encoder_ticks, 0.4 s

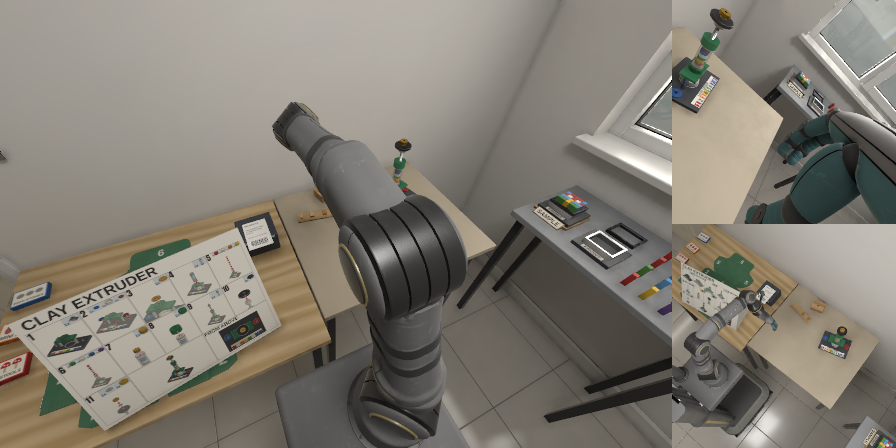R joints -42 7 -43 98 -34 80 101, 437 -98 334, 2 -3 -100, -8 -100 3, 53, tips 13 7 104, 18 72 105, 3 72 105. Torso joints 578. Base. Camera 12 127 749, 62 -27 -74, -40 -92 0
1573,2131,1561,3161,1657,2961,3201,53,13,7,104,18,72,105,3,72,105,578,0,0,2048

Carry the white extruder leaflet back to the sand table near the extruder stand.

1537,2122,1593,3156,1659,2988,3214,40,13,14,104,18,65,105,3,66,105,578,0,0,2048
